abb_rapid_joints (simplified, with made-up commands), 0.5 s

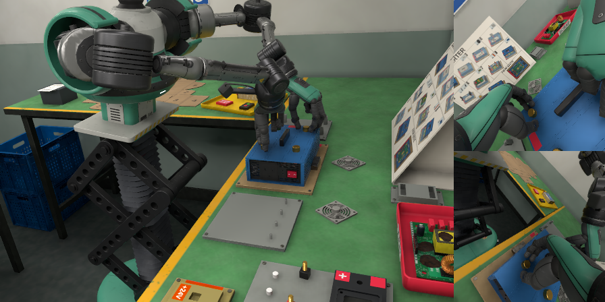R joints 105 42 -111 105 126 -53 -66, 404 -43 90, 0 -1 -100, -37 93 -1, 27, tips 15 26 125, 24 68 125, 6 67 125, -10 40 66, -21 39 59. L joints 98 50 -104 121 47 -63 71, 482 98 87, 0 1 -100, -98 22 0, 27, tips 15 -26 124, 24 -67 125, 6 -68 126, -10 -40 66, -21 -39 59. Torso joints 240. Base. Camera 681 -938 492, -36 84 -41, 93 36 -8
T_ROB_R: MoveAbsJ [104.9,42.0,-110.7,105.1,125.9,-53.3,-65.6], v10, fine, tool0;
T_ROB_R: g_MoveTo 26.5;
T_ROB_R: Set_thumb [14.6,26.0,124.6];
T_ROB_R: Set_index [23.8,67.7,125.2];
T_ROB_R: Set_middle [6.4,67.3,124.9];
T_ROB_R: Set_ring [-10.2,40.2,66.0];
T_ROB_R: Set_little [-21.4,38.8,59.3];
T_ROB_L: MoveAbsJ [97.7,50.5,-103.6,121.4,47.5,-63.0,70.9], v10, fine, tool0;
T_ROB_L: g_MoveTo 26.6;
T_ROB_L: Set_thumb [15.0,-25.9,124.4];
T_ROB_L: Set_index [24.2,-67.3,125.3];
T_ROB_L: Set_middle [6.1,-67.8,125.5];
T_ROB_L: Set_ring [-9.9,-40.5,65.9];
T_ROB_L: Set_little [-20.9,-39.4,59.3];
Set_torso [240.0];
Set_base [0.0,0.0,0.0];

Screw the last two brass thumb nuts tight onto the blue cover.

T_ROB_R: MoveAbsJ [99.9,32.0,-105.3,92.1,129.8,-75.3,-93.9], v150, fine, tool0;
T_ROB_R: g_MoveTo 26.9;
T_ROB_R: Set_thumb [14.7,25.8,124.4];
T_ROB_R: Set_index [23.8,67.1,125.1];
T_ROB_R: Set_middle [6.0,67.6,124.9];
T_ROB_R: Set_ring [-10.2,40.3,65.9];
T_ROB_R: Set_little [-20.9,38.8,58.9];
T_ROB_L: MoveAbsJ [93.8,39.6,-100.0,117.8,44.8,-88.3,101.9], v100, fine, tool0;
T_ROB_L: Set_thumb [15.2,-26.6,124.4];
T_ROB_L: Set_index [24.2,-66.6,125.4];
T_ROB_L: Set_middle [6.1,-67.9,125.6];
T_ROB_L: Set_ring [-9.9,-40.5,65.8];
T_ROB_L: Set_little [-21.3,-39.5,58.8];
Set_torso [241.3];
Set_base [-0.1,0.0,0.0];
